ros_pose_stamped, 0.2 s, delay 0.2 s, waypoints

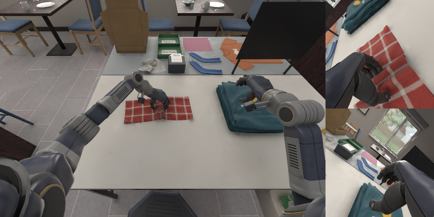R 543 -286 1022, 49 6 -87, 86 12 50, 52, tips 15 13 124, 21 80 125, 4 80 125, -13 81 122, -28 83 109. L 592 67 815, 0 0 -100, -20 98 -1, 52, tips 15 -13 124, 21 -80 125, 4 -80 125, -13 -76 121, -28 -79 109. Base. Head 5 52. Camera 108 6 1431, 61 5 -79, 9 -100 0
right_pose: {position: {x: 0.5435, y: -0.2865, z: 1.0220}, orientation: {x: 0.634, y: 0.729, z: 0.193, w: 0.171}}
right_gripper: {position: 0.0515}
right_thumb: {thumb_x: 0.0151, thumb_y: 0.0135, thumb_z: 0.1243}
right_index: {index_x: 0.0209, index_y: 0.0799, index_z: 0.1253}
right_middle: {middle_x: 0.0039, middle_y: 0.0802, middle_z: 0.1254}
right_ring: {ring_x: -0.0128, ring_y: 0.0814, ring_z: 0.1220}
right_little: {little_x: -0.0275, little_y: 0.0827, little_z: 0.1094}
left_pose: {position: {x: 0.5924, y: 0.0666, z: 0.8155}, orientation: {x: -0.101, y: 0.995, z: -0.003, w: 0.001}}
left_gripper: {position: 0.0521}
left_thumb: {thumb_x: 0.0150, thumb_y: -0.0127, thumb_z: 0.1242}
left_index: {index_x: 0.0209, index_y: -0.0800, index_z: 0.1253}
left_middle: {middle_x: 0.0035, middle_y: -0.0797, middle_z: 0.1251}
left_ring: {ring_x: -0.0128, ring_y: -0.0759, ring_z: 0.1214}
left_little: {little_x: -0.0280, little_y: -0.0786, little_z: 0.1095}
base: {forward: 0.0000, left: 0.0000, turn_left: 0.000}
head: {pan: 0.087, tilt: 0.907}

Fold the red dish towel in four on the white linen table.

right_pose: {position: {x: 0.5440, y: -0.2859, z: 1.0216}, orientation: {x: 0.633, y: 0.730, z: 0.193, w: 0.171}}
right_gripper: {position: 0.0509}
right_thumb: {thumb_x: 0.0153, thumb_y: 0.0138, thumb_z: 0.1247}
right_index: {index_x: 0.0209, index_y: 0.0795, index_z: 0.1252}
right_middle: {middle_x: 0.0039, middle_y: 0.0803, middle_z: 0.1255}
right_ring: {ring_x: -0.0129, ring_y: 0.0827, ring_z: 0.1219}
right_little: {little_x: -0.0274, little_y: 0.0832, little_z: 0.1092}
left_pose: {position: {x: 0.5924, y: 0.0667, z: 0.8137}, orientation: {x: -0.101, y: 0.995, z: -0.007, w: 0.002}}
left_gripper: {position: 0.0703}
left_thumb: {thumb_x: 0.0158, thumb_y: -0.0023, thumb_z: 0.1231}
left_index: {index_x: 0.0210, index_y: -0.0904, index_z: 0.1241}
left_middle: {middle_x: 0.0038, middle_y: -0.0902, middle_z: 0.1238}
left_ring: {ring_x: -0.0128, ring_y: -0.0850, ring_z: 0.1214}
left_little: {little_x: -0.0270, little_y: -0.0855, little_z: 0.1095}
